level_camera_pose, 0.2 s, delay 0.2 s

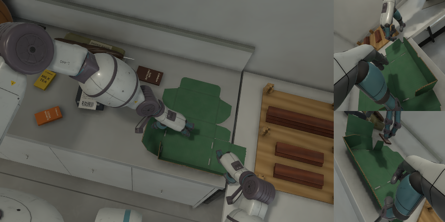R 350 1241 330, 0 99 13, -35 -12 93, 23, tips 24 28 133, 25 89 135, 8 54 93. L 127 1172 471, 2 99 13, -99 0 17, 119, tips 23 13 152, 30 -130 153, 6 -122 155. Base. Camera 1342, 8 90 42, 100 -9 0
R588810332500599513465488593023t500500500i500500500m500500500 L532793368502599513401500517119t500500500i500500500m500500500 B500500500

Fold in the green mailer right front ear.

L536791370510598516401507515119t499500500m500492499
